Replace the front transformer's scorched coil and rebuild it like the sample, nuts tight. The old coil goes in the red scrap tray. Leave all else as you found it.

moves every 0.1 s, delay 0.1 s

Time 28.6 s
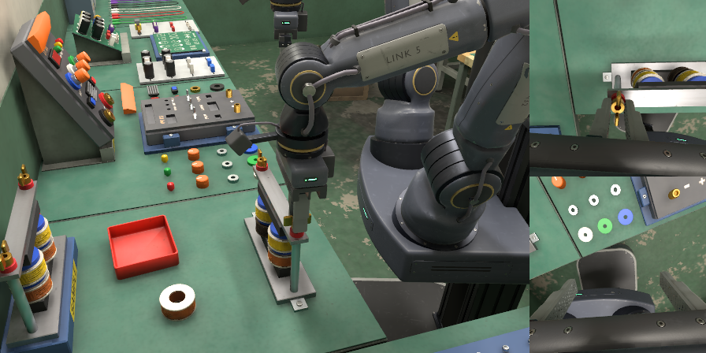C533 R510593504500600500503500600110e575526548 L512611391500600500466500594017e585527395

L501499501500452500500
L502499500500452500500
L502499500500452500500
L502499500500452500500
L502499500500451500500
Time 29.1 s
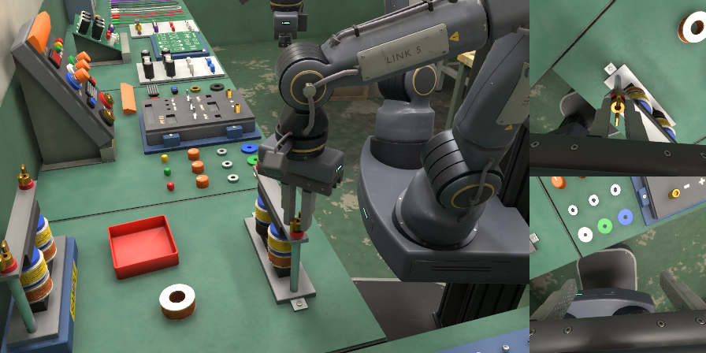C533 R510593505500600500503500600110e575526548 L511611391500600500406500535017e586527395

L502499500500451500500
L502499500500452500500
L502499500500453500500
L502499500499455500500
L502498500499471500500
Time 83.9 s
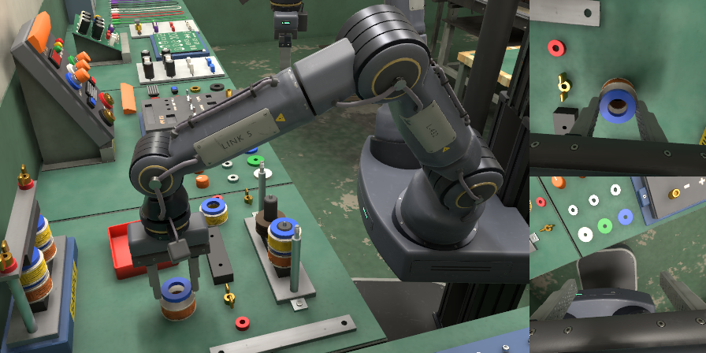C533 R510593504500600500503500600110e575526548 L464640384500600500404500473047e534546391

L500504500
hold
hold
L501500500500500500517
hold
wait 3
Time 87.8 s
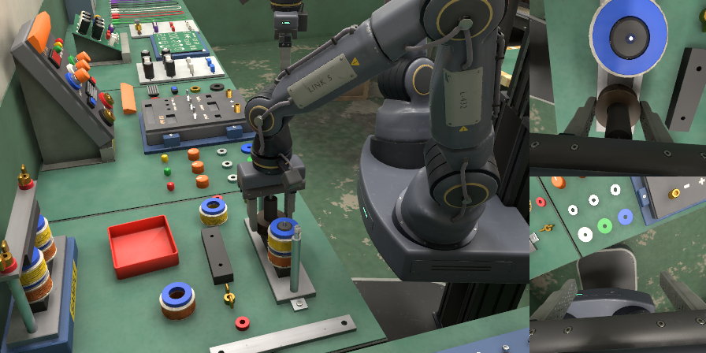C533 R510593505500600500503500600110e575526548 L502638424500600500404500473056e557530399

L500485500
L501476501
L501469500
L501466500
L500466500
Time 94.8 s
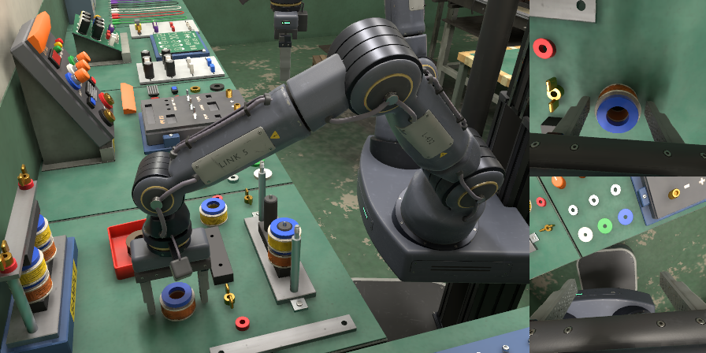C533 R510593504500600500503500600110e575526548 L464646384500600500404500472073e532549389

L501498500500501500460
L501499500500500501460
hold
L501499501500500500460
L500499501500500500460
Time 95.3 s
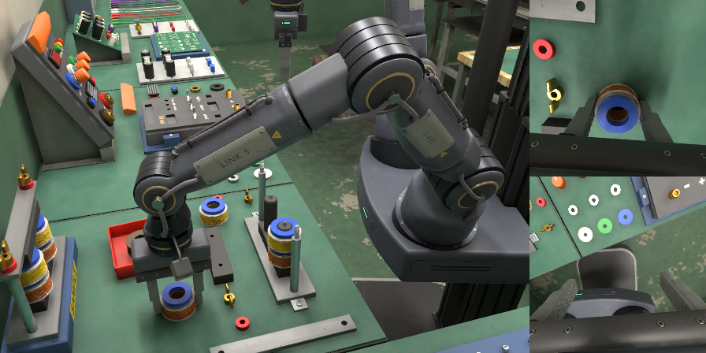C533 R510593504500600500503500600110e575526548 L464646384500600500404500473055e533548389

L500499501500500500490
L501499500500500500490
L501499500500500500490
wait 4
L501494500
L502488501
L507483507
L513479514
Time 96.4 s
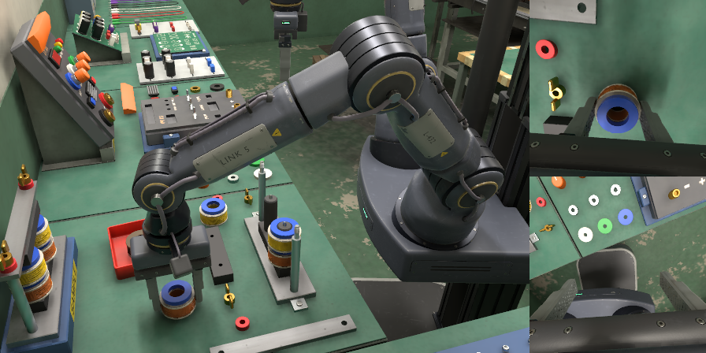C533 R510593504500600500503500600110e575526548 L465643385500600500404500473055e535546389

L520474521
L525472526
L527473527
L527472527
L527473527
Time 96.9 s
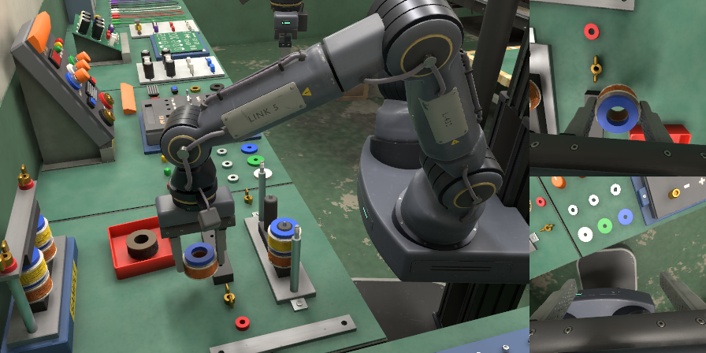C533 R510593504500600500503500600110e575526548 L476630397499600500404499473055e548536394

L527473528
L528473529
L528474528
L529476529
L528479529
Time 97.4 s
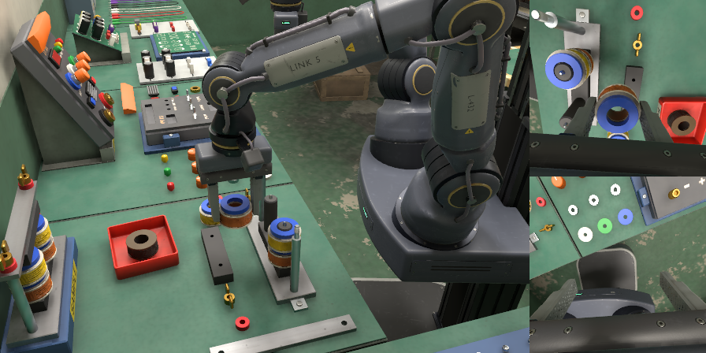C533 R510593505500600500503500600110e575526548 L490617411499600500404499473055e563529396

L528484529
L526491526
L518501517
L509508509
L503507504
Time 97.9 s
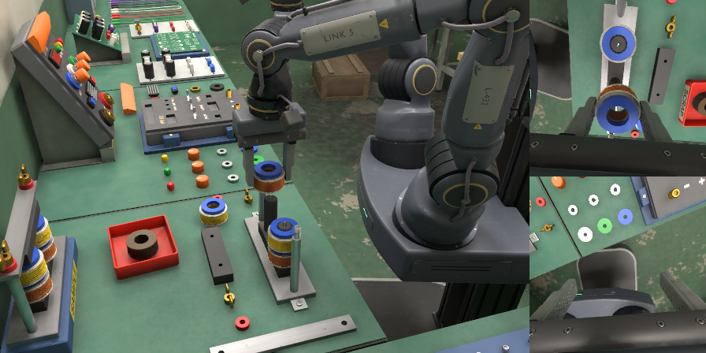C533 R510593505500600500503500600110e575526548 L502613424500600500404500473055e570527397

hold
hold
hold
L501503499
L501507499
L502511500
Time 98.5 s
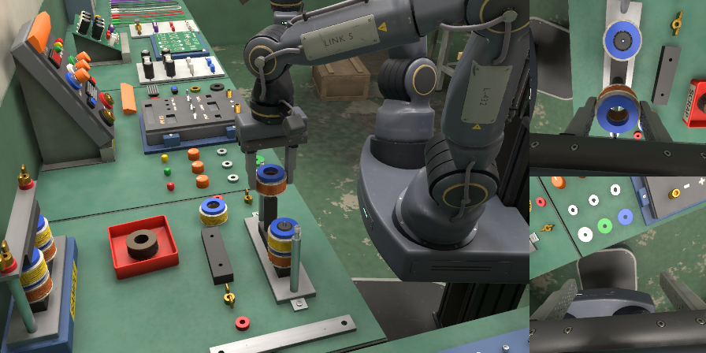C533 R510593505500600500503500600110e575526548 L502616424500600500404500473055e569527397

L501512500
L501513500
L501515500
L501517500
L501519500
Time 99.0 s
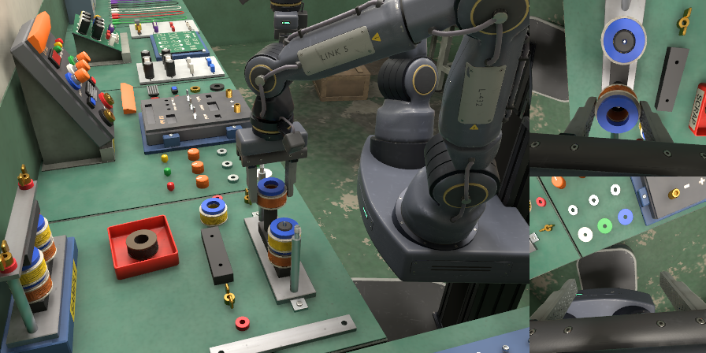C533 R510593505500600500503500600110e575526548 L502623424500600500404500473055e565528397

L501520500
L501519500
L501518500e487504498
L501517500
L501513500
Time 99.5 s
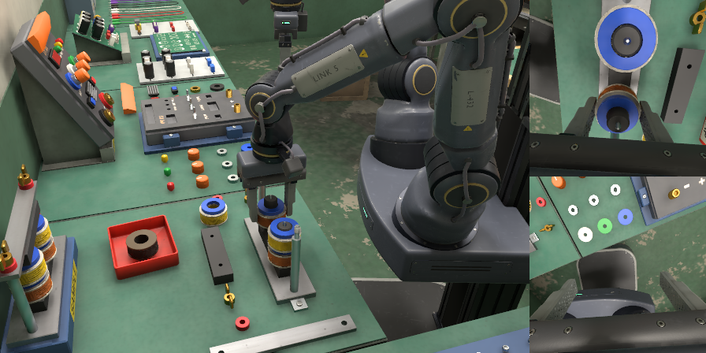C533 R510593505500600500503500600110e575526548 L502634424500600500404500473055e559530397

L501509501
L501504500
hold
hold
L501500500500500500517
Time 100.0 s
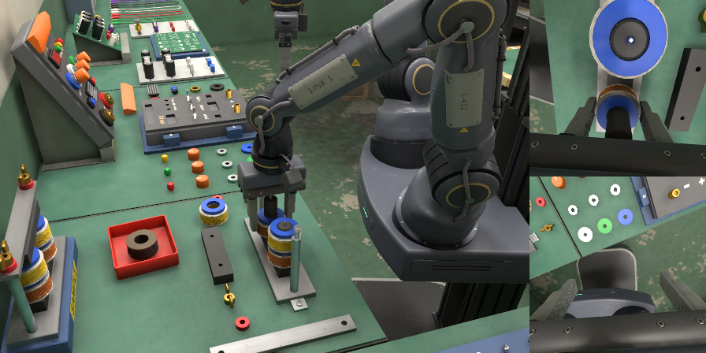C533 R510593505500600500503500600110e575526548 L502638424500600500404500473055e557530397

hold
hold
hold
hold
hold
L500496500
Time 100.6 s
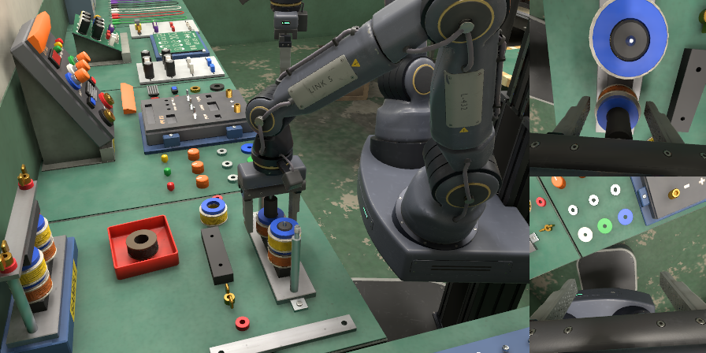C533 R510593505500600500503500600110e575526548 L502638424500600500404500473072e557530397

L500488500
L500475501
L500462501
L496453504
L489449508
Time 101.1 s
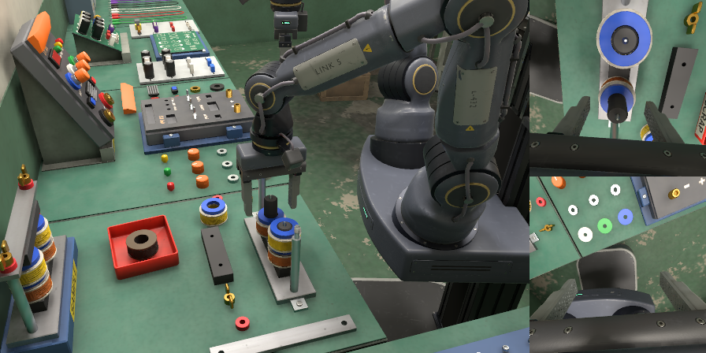C533 R511593505500600500503500600110e575526548 L501623425499600500404499473072e565528397

L479455515
L469466522
L463483527
L458498529
L462515527
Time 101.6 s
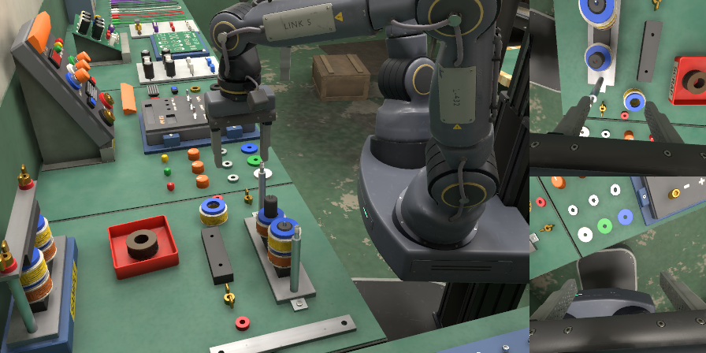C533 R510593505500600500503500600110e575526548 L484609436500600500404500473072e552530402

L469532522
L479543514
L488548508e472516506
L495543504e479514502
L499531501
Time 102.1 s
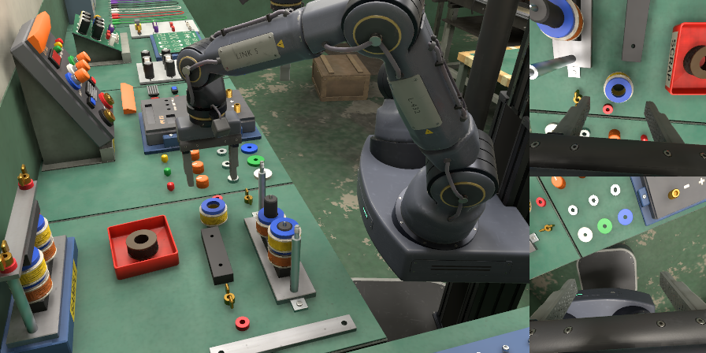C533 R510593505500600500503500600110e575526548 L474630443500600500404500473072e536538407

L501517500
hold
hold
hold
L500506500
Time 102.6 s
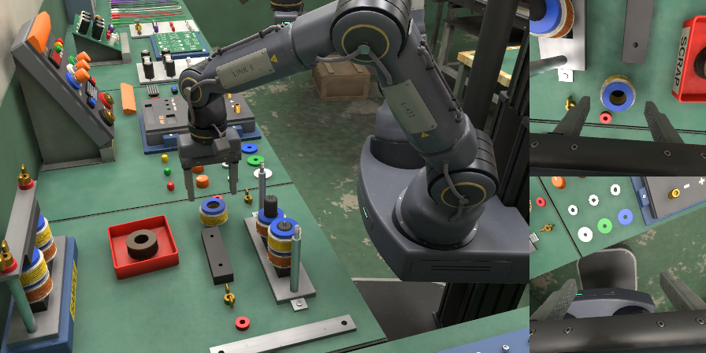C533 R510593505500600500503500600110e575526548 L474634443500600500404500473072e534539408

L500514500
L500522500
L501524500
L501520500
L501513500
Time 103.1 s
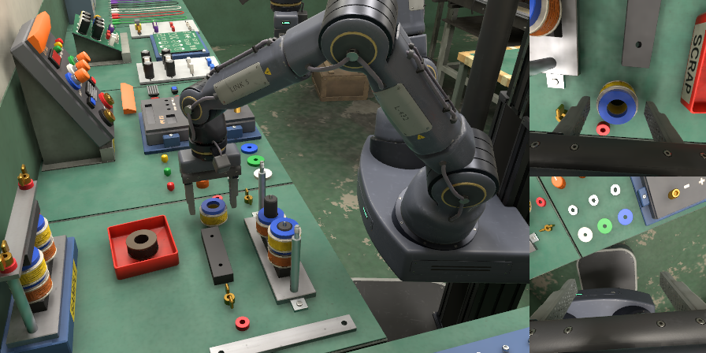C533 R510593505500600500503500600110e575526548 L473644443500600500404500473072e530543409

L501506500
L501501500
hold
L501499500500500500460
L501499500500500500460
L501499500500500500460
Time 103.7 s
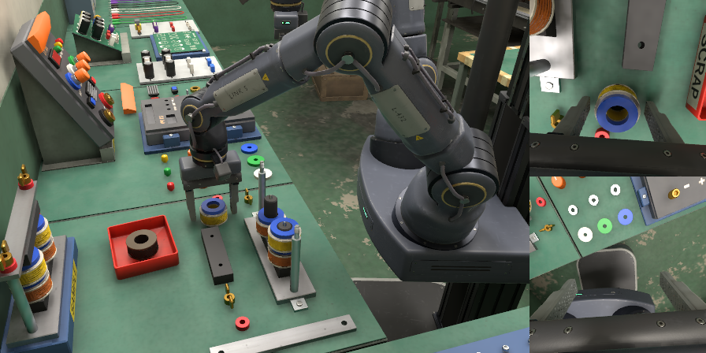C533 R510593505500600500503500600110e575526548 L473646443500600500404500473067e529543409

L501499500500500500460
L501499500500500500460
L501499500500500500490
L501499500500500500490
L501499500500500500490
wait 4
L500492500
L500484500
L501471500
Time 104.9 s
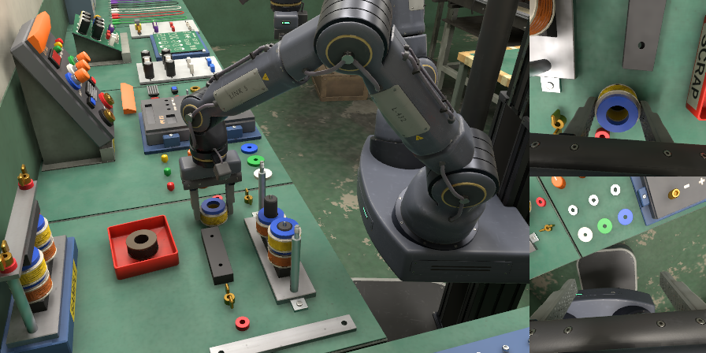C533 R510593505500600500503500600110e575526548 L473644443500600500404500473056e530542409

L503462499
L504457498
L506456496e518489492
L509457494
L512458492
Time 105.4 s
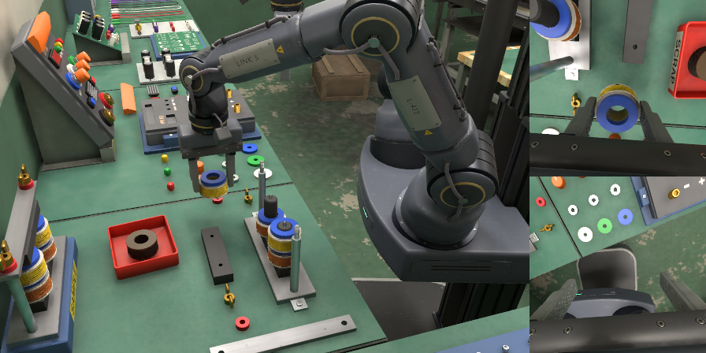C533 R510593505500600500503500600110e575526548 L475624442500600500404500473056e540536406

L518461489
L522465486
L528472481
L532481478
L535490477
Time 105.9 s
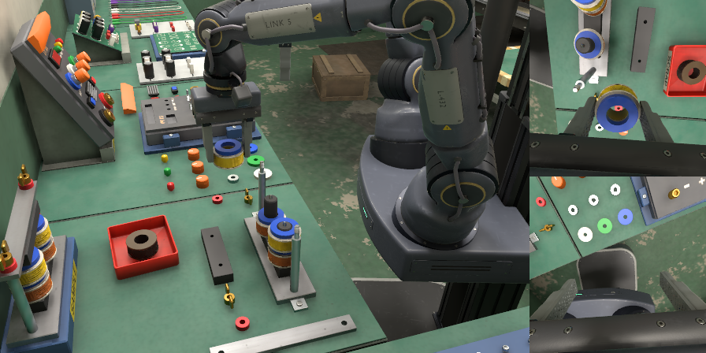C533 R510593505500600500503500600110e575526548 L486607434500600500404500473056e557529400

L535498477
L530510480
L523520485
L514522491
L506517496
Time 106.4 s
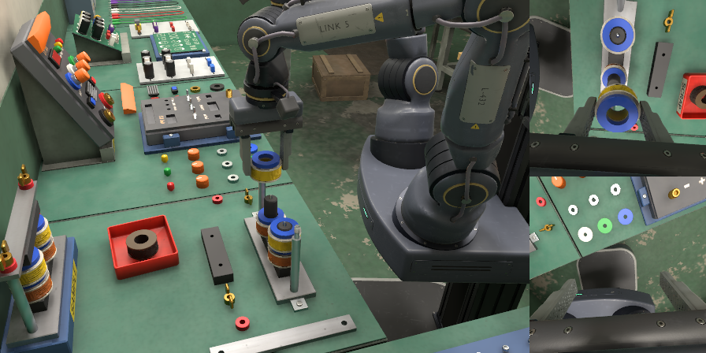C533 R510593505500600500503500600110e575526548 L501611425500600500404500472056e570527397

L502508499
hold
hold
L501503501
L501508501
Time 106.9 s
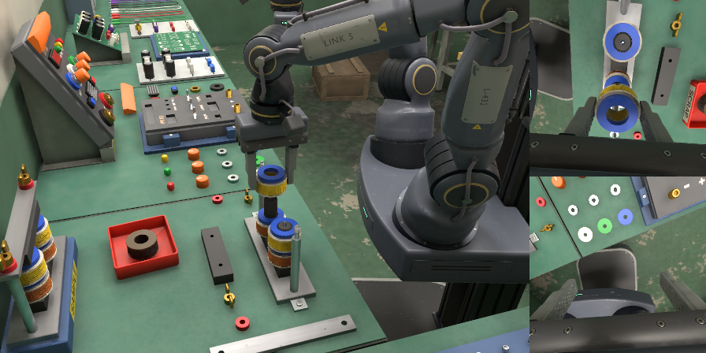C533 R510593505500600500503500600110e575526548 L502615424500600500404500473056e569527397

L501512500
L501513500
L501514500
L501515501
L501516500
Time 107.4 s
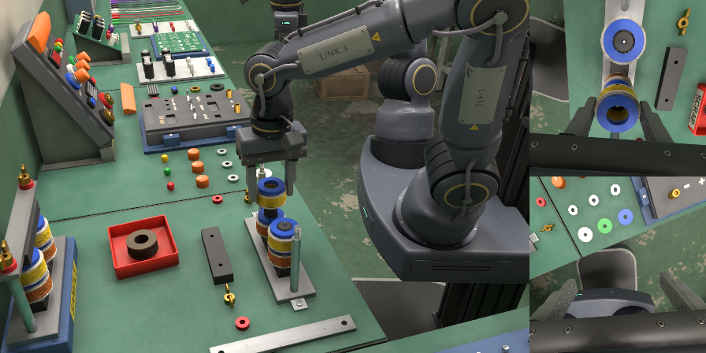C533 R510593505500600500503500600110e575526548 L502623424500600500404500473056e566528397

L501517500
L501514500
L500509500
L501504500
hold
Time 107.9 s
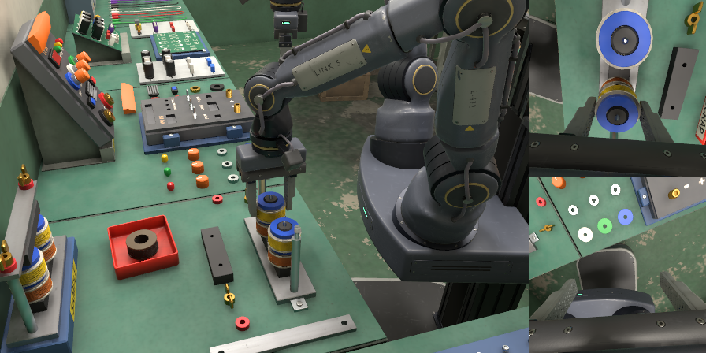C533 R510593505500600500503500600110e575526548 L502629424500600500404500473056e563529397

hold
L501499500
hold
hold
hold
L501499500500500500517
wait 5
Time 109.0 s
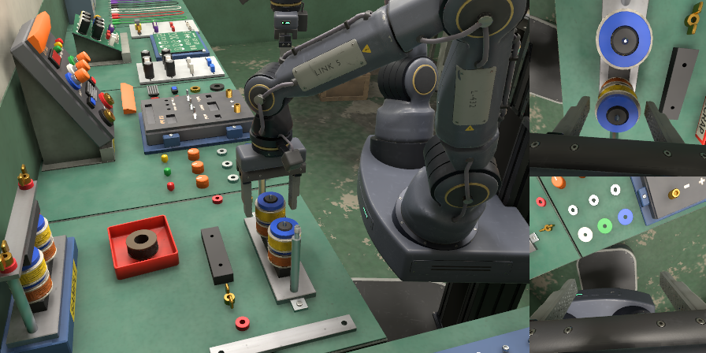C533 R510593505500600500503500600110e575526548 L502629424500600500404500473073e563529397

L501498500
L501492500
L500484500
L498477499
L490476496
L476484490
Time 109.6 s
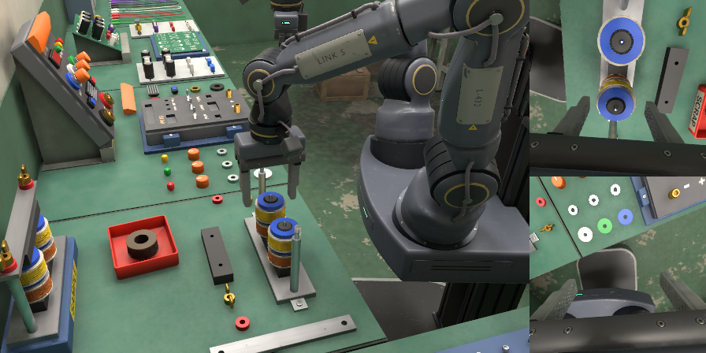C533 R511593505500600500503500600110e575526548 L500621423500600500404500473073e566528397

L463494485500500500478
L457506482
L459516482
L467527485
L479531491
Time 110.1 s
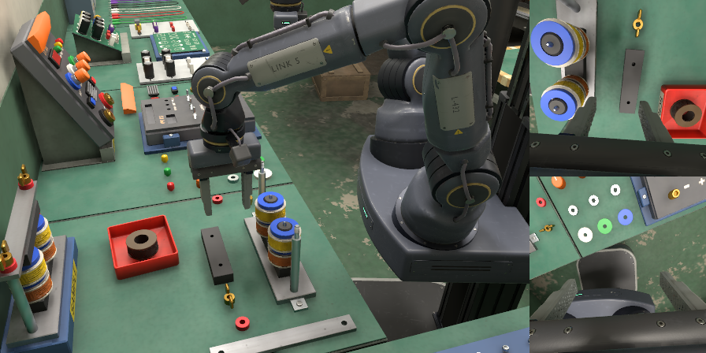C533 R510593505500600500503500600110e575526548 L480625415500600500404501473051e549533398

L490527495
L498517499
L501507500
hold
hold
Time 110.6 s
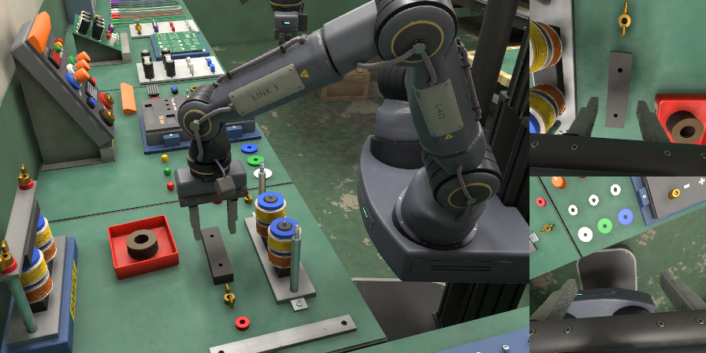C533 R510593505500600500503500600110e575526548 L477634413500600500404500472051e544536398

L501504501
L501510501
L501517500
L501521500
L501522500
L501520500
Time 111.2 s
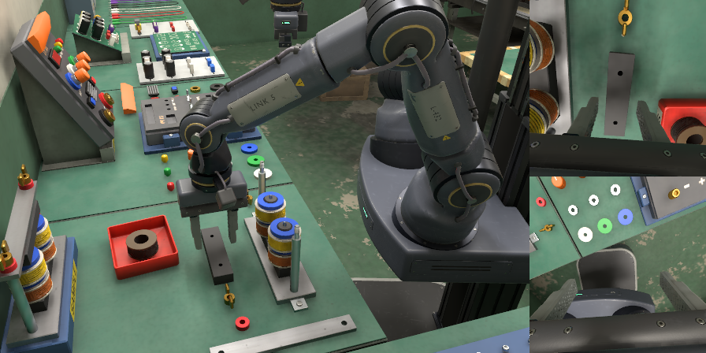C533 R510593505500600500503500600110e575526548 L477641414500600500404500473051e540539398

L501514500
L501508500
L501504500
hold
hold
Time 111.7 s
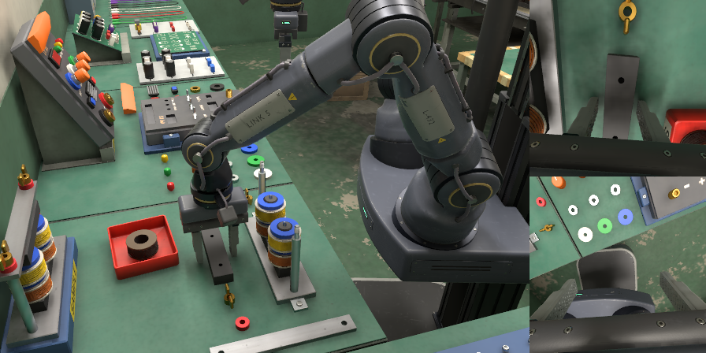C533 R510593505500600500503500600110e575526548 L477647413500600500404500473051e537540398

L501499501500501500460
L501499501500501500460
L500499500500500500460
hold
L501499500500500500463
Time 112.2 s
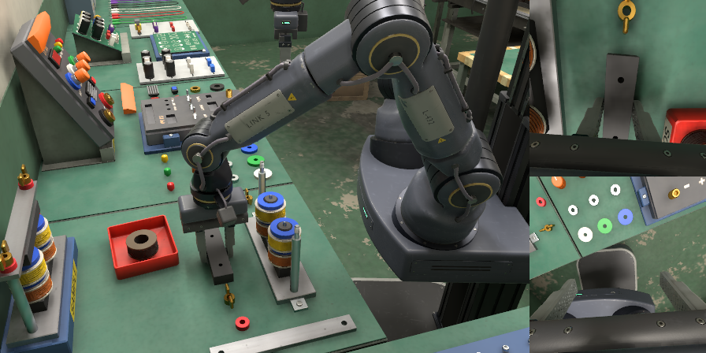C533 R510593505500600500503500600110e575526548 L477647414500600500404500473034e537540398

hold
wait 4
L501492500
L501484500e507496497
L502471501e515492496
L505460501
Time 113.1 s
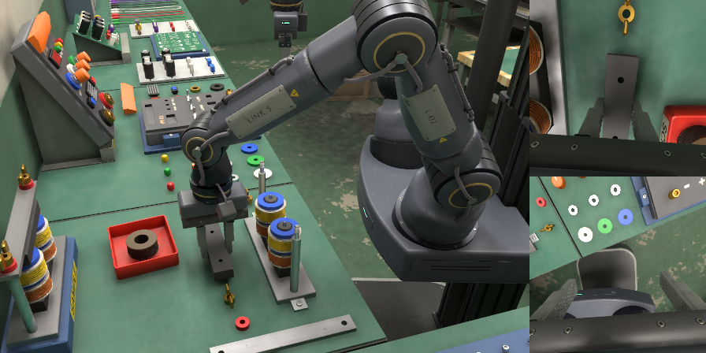C533 R510593504500600500503500600110e575526548 L478642413500600500404500473034e540538397

L510455501
L515457501
L522462501
L528465501
L533470501
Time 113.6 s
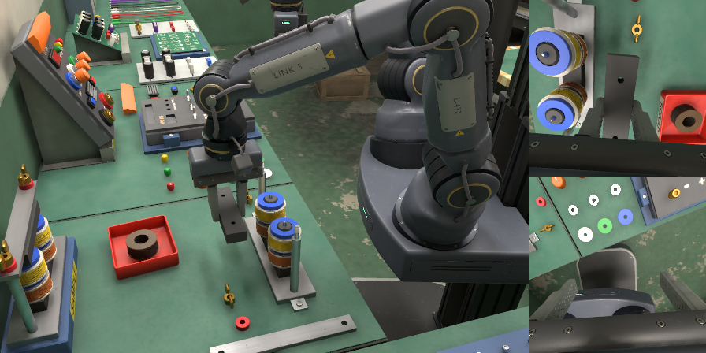C533 R510593504500600500503500600110e575526548 L487621414500600500404500473034e557531397

L537476501
L537483501
L534489501
L523498501500499500500
L513505501
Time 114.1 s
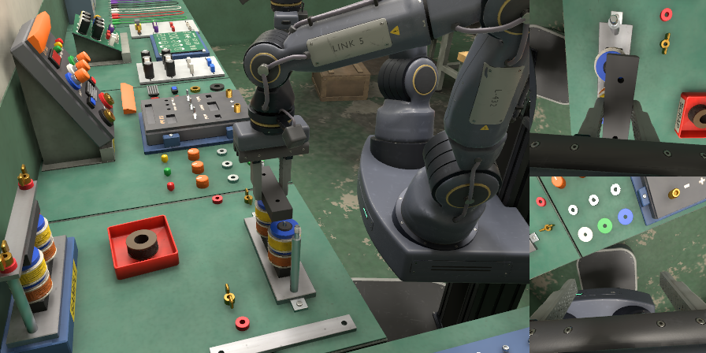C533 R511593504500600500503500600110e575526548 L504614415500600500404500473034e574527396

L505505501
L502501500
hold
hold
L501502500500501500500
L501506500
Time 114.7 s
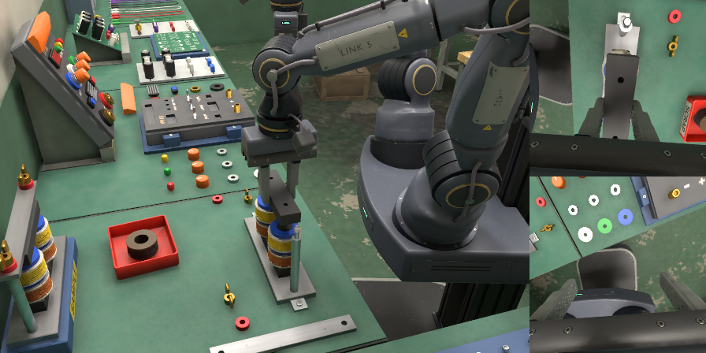C533 R510593504500600500503500600110e575526548 L505616415500600500404500472034e575527395

L501508500
L500507500
L500507501
L501506501
L502503500
